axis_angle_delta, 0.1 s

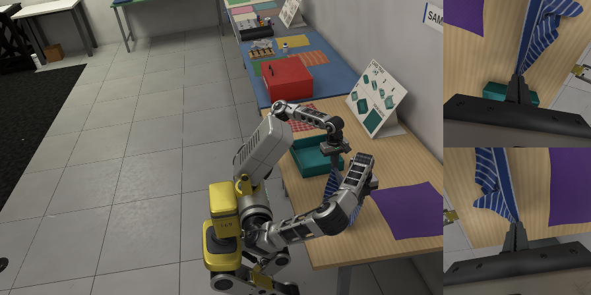R 457 -91 954, 3 5 -100, 100 8 4, 2. L 438 142 953, 3 -4 -100, -100 -8 -3, 2. Base. Camera 12 -1025 2006, -4 80 -59, 99 -7 -15

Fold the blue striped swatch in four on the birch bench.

right position: 0.0 -0.2 2.6; rotation: -0.16 -0.93 -0.33 1.5; gripper: 0.0
left position: 0.2 -0.1 2.6; rotation: 0.27 -0.91 -0.30 1.7; gripper: 0.0
base: 0.0 0.0 0.0
